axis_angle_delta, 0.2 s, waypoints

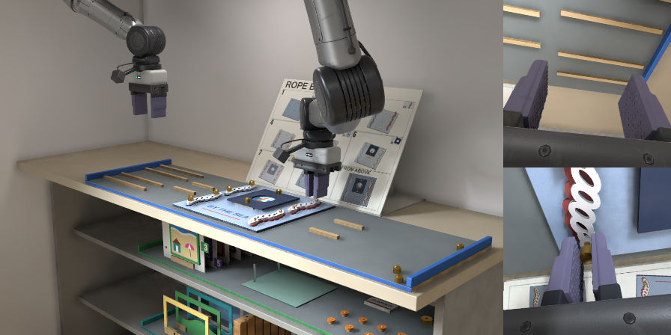R 295 -91 47, 0 0 -100, -2 100 0, 12. L 151 339 197, 0 0 -100, -2 100 0, 67. Base. Camera -747 -977 415, 67 71 -22, 72 -69 0

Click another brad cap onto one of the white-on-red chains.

right position: 0.0 0.0 -1.2; rotation: 0.43 0.87 0.23 0.3; gripper: 0.0
left position: 0.0 -0.1 0.0; rotation: 0.93 0.36 0.03 0.4
base: 0.0 0.0 0.0
